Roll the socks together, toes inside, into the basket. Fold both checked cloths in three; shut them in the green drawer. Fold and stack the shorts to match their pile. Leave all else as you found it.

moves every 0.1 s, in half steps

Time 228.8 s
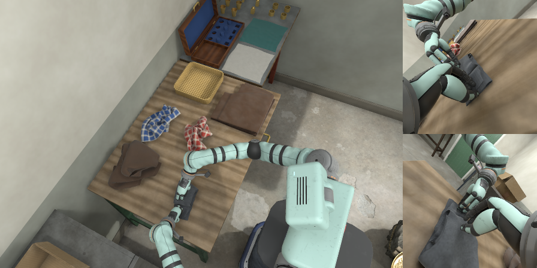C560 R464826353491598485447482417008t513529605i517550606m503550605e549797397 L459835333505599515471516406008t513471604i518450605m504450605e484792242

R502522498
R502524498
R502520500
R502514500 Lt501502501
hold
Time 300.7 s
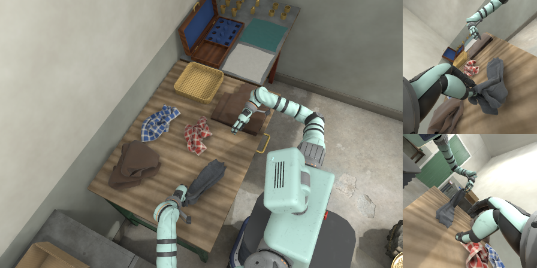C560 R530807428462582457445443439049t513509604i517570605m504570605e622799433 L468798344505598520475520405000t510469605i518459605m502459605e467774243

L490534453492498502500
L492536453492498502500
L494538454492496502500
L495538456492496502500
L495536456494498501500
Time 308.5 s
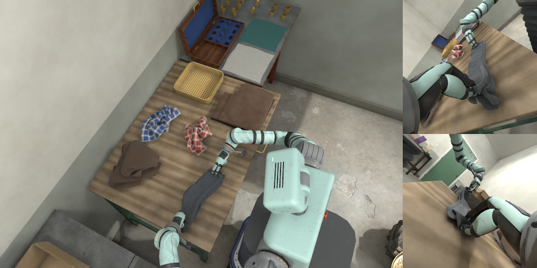C560 R503834385465581453451442435008t513528604i517549605m504548605e599822422 L465818322502600509479509403000t510469605i518459605m502459605e476776226

R502502502t500502500i500496500m500495500
R502502502t500502501i500495500m500495500
R502502500t499502501i500495500m500495500
Rt499502501i500494500m500494500
R499500496t499504501i500493499m500493499
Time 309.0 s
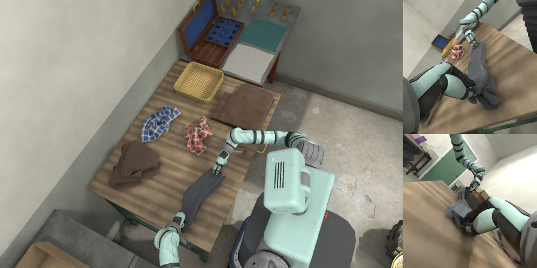C560 R504834385465581453451442435000t513531605i518545606m504544607e600822422 L465818322502600509479509403000t510469605i518459605m502459605e476776226

Rt500499500i500493498
R499502496t500509497i499492497m500493496
Rt502522491i498484493m501488494
Rt504534483i497478488m501485491
Rt505536481i497476487m502485491
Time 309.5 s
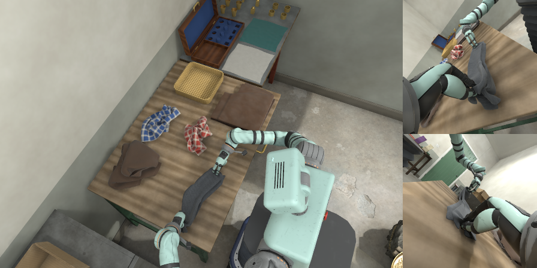C560 R503834385465581453451442435000t513532605i518542606m503540606e599822422 L465818322502600509479509403000t510469605i518459605m502459605e476776226

hold
hold
hold
R502500498504500497500
R499496496509500494500
R499492496514500491500
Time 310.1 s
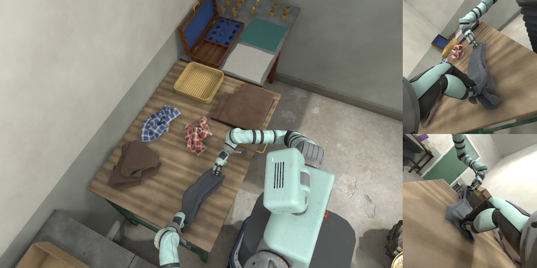C560 R503834385468584457450446432000t513532605i518542605m504540606e599821423 L465818322502600509479509403000t510469605i518459605m502459605e476776226

R499488496518500486500
R497484495519500484500
R496484493521500483500
R498484492521500485500
R498482492521500485500
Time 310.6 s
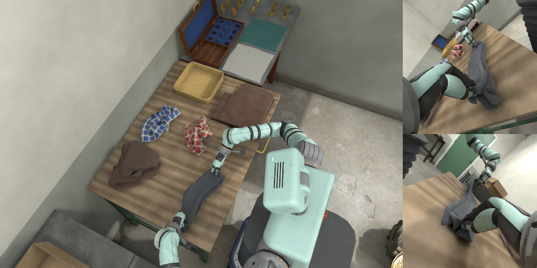C560 R502831384481595475443468424000t513532605i518542605m504540606e592812431 L465818322502600509479509403000t510469605i518459605m502459605e476776226

R497484495521500483500
R497486496519500486500
R499488496514500489500
R501490496511500492500
hold
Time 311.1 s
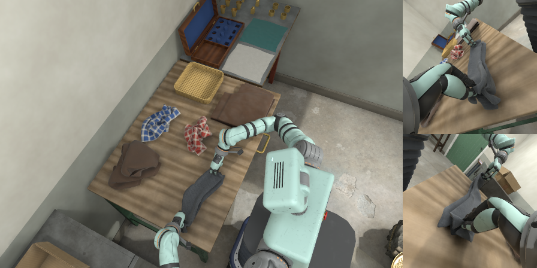C560 R502829383492599489440486421000t513532605i518542605m504540606e583804436 L465818322502600509479509403000t510469605i518459605m502459605e476776226

hold
hold
R499496496505500497500
R497494495511500492500
R496492493514500489500
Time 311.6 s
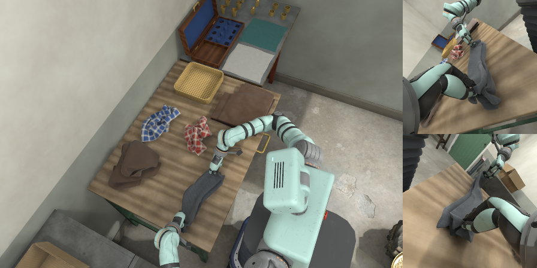C560 R501828383496600494440493420000t513532605i518542605m504540606e580802437 L465818322502600509479509403000t510469605i518459605m502459605e476776226

R494490491518500486500
R494490489521500483500
R493490487523500483500
R493488487523500483500
R493488487523500483500
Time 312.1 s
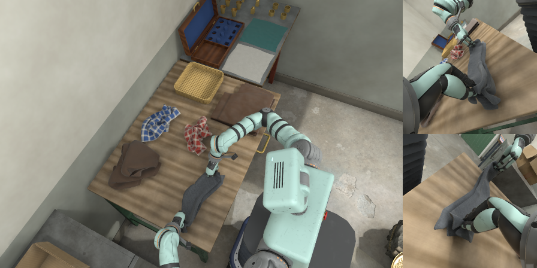C560 R500826380510599513441516421000t513533605i518542605m504540606e565793437 L465818322502600509479509403000t510469605i518459605m502459605e476776226

R494490489521500483500
R494492491519500486500
R496492491516500488500
R499492494512500491500
hold
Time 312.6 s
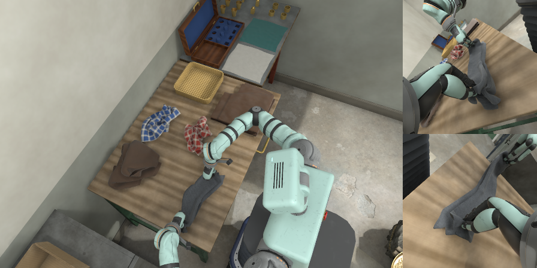C560 R498825379523593530444538426000t513533605i518542605m504539606e552784434 L465818322502600509479509403000t510469605i518459605m502459605e476776226

R502496500
hold
hold
R499498496505500497500
R496498491509500494500
R493500487514500489500e462492477
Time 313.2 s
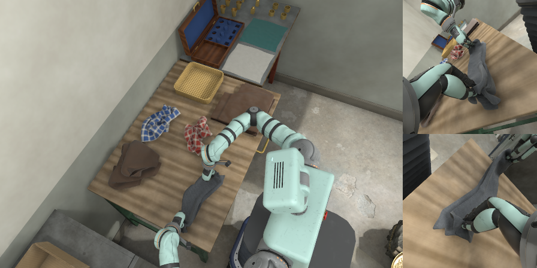C560 R497825377526590534445543428000t513533605i518542605m504539606e549783433 L465818322502600509479509403000t510469605i518459605m502459605e476776226

R491500486518500486500
R488502482519498486500
R488504480521500485500
R488504480521500485500
R488506480521500485500
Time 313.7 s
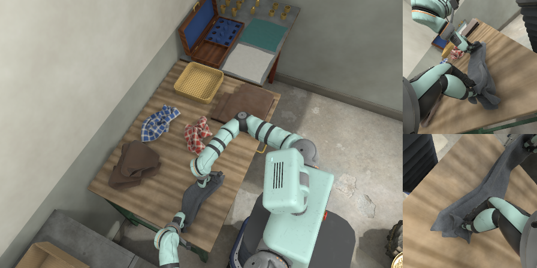C560 R494826373538577551454564439000t513533605i518542605m504539606e535777422 L465818322502600509479509403000t510469605i518459605m502459605e476776226

R488512482519500486500
R488516484518500486500
R491514486514500489500
R496510491511500494500
R499504496
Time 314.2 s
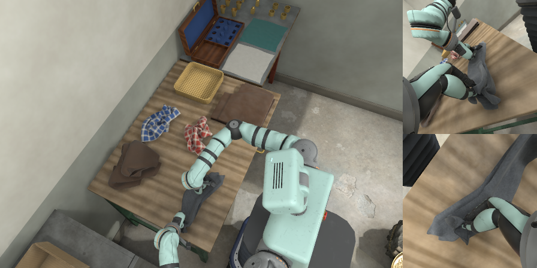C560 R491830369546564561461577449000t513533605i518542605m504539606e526774411 L465818322502600509479509403000t510469605i518459605m502459605e476776226

hold
hold
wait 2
Rt504531483i497480489m501490493
R504498499t502515492i499495497m500501497
Rt500496499i499509500m500512500
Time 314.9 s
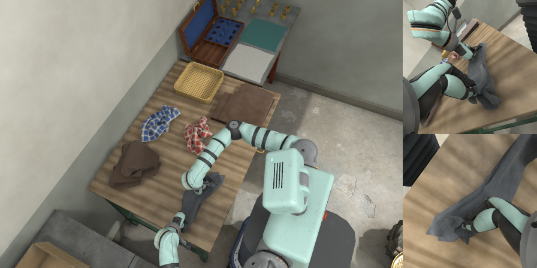C560 R491830369546564561461576449000t513533605i518543606m503541606e526774410 L465818322502600509479509403000t510469605i518459605m502459605e476776226

Rt500489500i499514500m500514500
Rt500486501i499513499m500515500
Rt500490501m500509500
Rt500496500i500503500m500504500
hold
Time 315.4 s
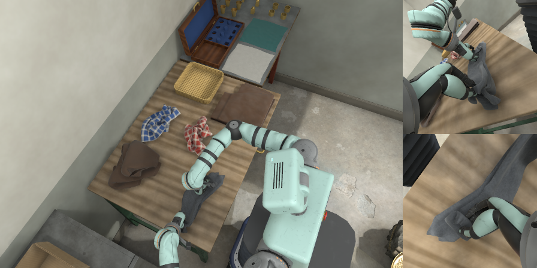C560 R491830369546564561461577449023t513522604i517557605m503557605e526774410 L465818322502600509479509403000t510469605i518459605m502459605e476776226

Rt500501500i500499500m500499500
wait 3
R497490495496500503500t500498500i500502500m500503500
R491482488491500506500
R491476486486500511500m500502500
R494470489481500514500
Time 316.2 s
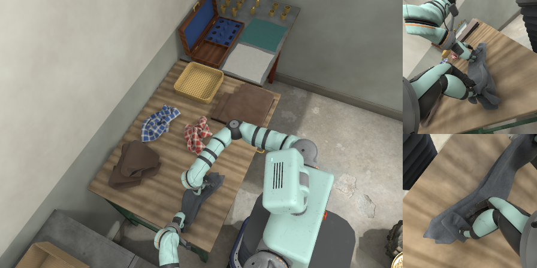C560 R490828367544569558459573445026t513521605i517558605m503559605e526774411 L465818322502600509479509403000t510469605i518459605m502459605e476776226

R502466498479498517500
R508464507479500517500
R513464516477500517500e538516543
R518466519477500517500
R519470523477500517500
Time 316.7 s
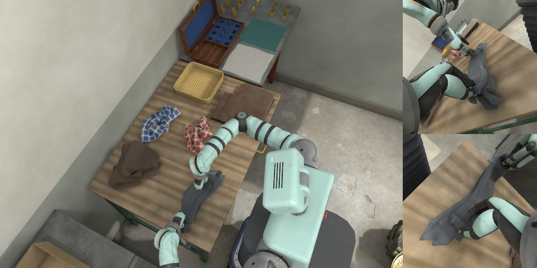C560 R491819368529587540448550431026t513520605i517559605m503559605e536776423 L465818322502600509479509403000t510469605i518459605m502459605e476776226

R521476524477500517500
R524486526477500517500
R524494528477500515500
R527500533477500515500
R530504537477500517500
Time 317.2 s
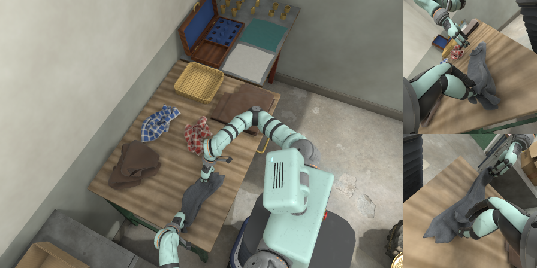C560 R496816375514597519442524422026t513520605i517559605m503559605e553785435 L465818322502600509479509403000t510469605i518459605m502459605e476776226

R535508542479500517500e589546526
R538512545479500517500e596546521
R539516547479500515500e597540514
R538518543480500512500
R532516536484500512500
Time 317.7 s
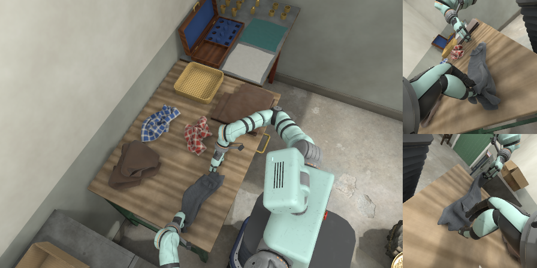C560 R504820386500600500440500420026t513520605i517559605m503559605e580795440 L465818322502600509479509403000t510469605i518459605m502459605e476776226

R524514526489500508500
R513508514
hold
R500498500500500500500
hold
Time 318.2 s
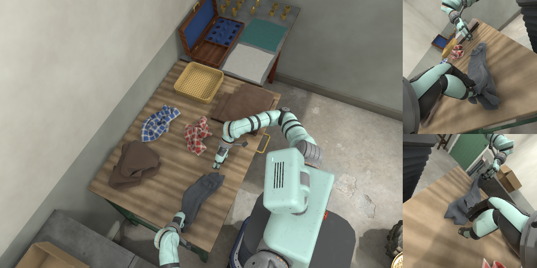C560 R508822390495600493440492420026t513520605i517559605m503559605e587798440 L465818322502600509479509403000t510469605i518459605m502459605e476776226

hold
R505502497496500503500
R507510494491500506500
R507516494486500509500
R507520494484498513500
